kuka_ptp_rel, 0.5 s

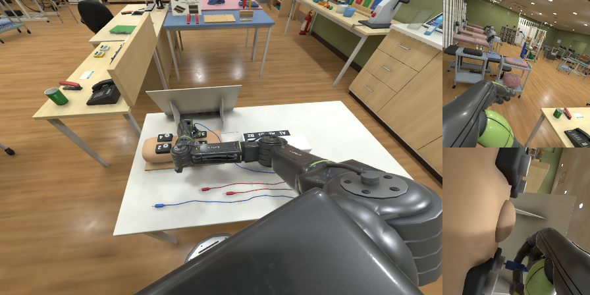R joints 48 20 -76 91 -23 -91 22, 574 -156 138, 40 -81 -42, 91 41 9, 0, tips 13 35 106, 18 56 109, 6 45 63, -10 43 56, -22 42 51. L joints 23 105 20 126 66 -82 123, 421 410 587, 82 -18 -54, -31 -94 -16, 96, tips 15 12 123, 21 -106 124, 4 -106 125, -13 -107 122, -28 -104 102. Torso joints 469. Base. Head -27 53. Camera 88 -31 649, 53 -27 -80, -45 -89 0

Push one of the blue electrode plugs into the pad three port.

R: PTP_REL {A1 -0.05, A2 0.33, A3 0.17, A4 -0.89, A5 0.06, A6 1.19, A7 0.33}
R: GRIP(0.0)
R: SET_thumb({thumb_x 1.4, thumb_y 0.3, thumb_z 0.2})
L: PTP_REL {A1 -0.21, A2 0.18, A3 0.05, A4 -0.04, A5 0.02, A6 0.15, A7 0.13}
